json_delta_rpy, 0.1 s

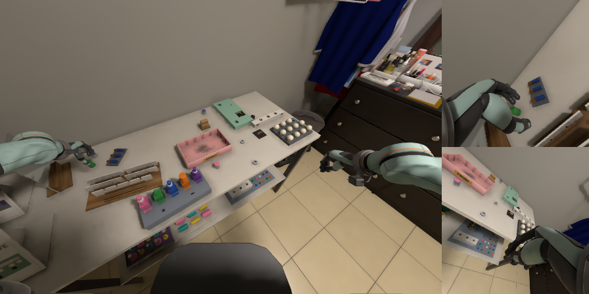R 380 -358 182, 0 0 -100, 98 17 0, 0, tips 13 43 103, 22 40 103, 4 36 100. L 467 537 130, 0 -1 -100, -91 -41 0, 40, tips 13 -13 104, 20 -66 105, 5 -66 105. Base. Head 0 45. Camera 112 1 616, 65 0 -76, 0 -100 0

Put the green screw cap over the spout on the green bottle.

{"right": {"position": {"x": 0.1, "y": 0.3, "z": 0.2}}, "left": {"position": {"x": 10.2, "y": 20.0, "z": -6.3}, "rotation": {"roll": 0.2, "pitch": -0.1, "yaw": 3.7}}}
